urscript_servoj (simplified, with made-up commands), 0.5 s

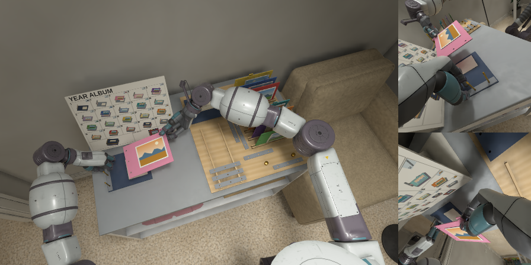R joints 133 8 -92 64 134 -70 117, 797 292 147, -39 91 -16, 2 -16 -99, 0, tips 22 47 152, 30 65 154, 6 65 154. L joints 111 68 -61 66 117 -96 -83, 736 587 43, 0 -2 -100, -11 99 -2, 13, tips 21 -42 153, 30 -75 154, 6 -75 154. Torso joints 240. Base. Camera 320 239 1080, 43 -9 -90, -22 -98 0
right: servoj([2.3222, 0.1451, -1.6057, 1.1252, 2.3458, -1.2204, 2.0476])
right: rq_move(255)
right: set_thumb([0.022, 0.047, 0.152])
right: set_index([0.030, 0.065, 0.154])
right: set_middle([0.006, 0.065, 0.154])
left: servoj([1.9300, 1.1857, -1.0634, 1.1596, 2.0487, -1.6761, -1.4420])
left: rq_move(228)
left: set_thumb([0.021, -0.042, 0.153])
left: set_index([0.030, -0.075, 0.154])
left: set_middle([0.006, -0.075, 0.154])
set_torso([0.240])
set_base([0.000, 0.000, 0.0000])

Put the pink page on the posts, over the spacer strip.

right: servoj([2.3183, 0.1232, -1.6027, 1.1059, 2.3426, -1.2191, 2.0507])
right: set_thumb([0.024, 0.068, 0.144])
right: set_index([0.029, 0.052, 0.148])
right: set_middle([0.006, 0.057, 0.150])
left: servoj([2.0071, 1.2347, -1.0588, 1.1775, 2.0394, -1.6448, -1.2581])
left: set_thumb([0.021, -0.041, 0.153])
